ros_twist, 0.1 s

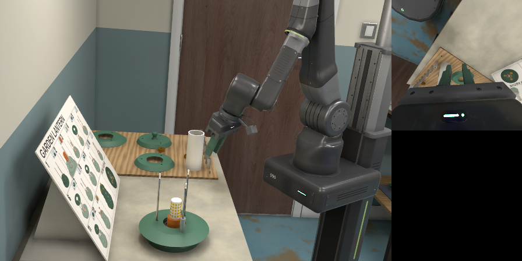R 388 -130 943, 10 -34 -93, 96 29 0, 25. Base. Camera 1223 917 1478, -56 -76 -34, -82 56 9

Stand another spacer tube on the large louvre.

twist: {linear: {x: -0.127, y: -0.173, z: -0.083}, angular: {x: 0.03, y: 0.01, z: 0.08}}
gripper: {position: 0.025}
cmd_vel: {linear: {x: 0.000, y: 0.000}, angular: {z: 0.00}}
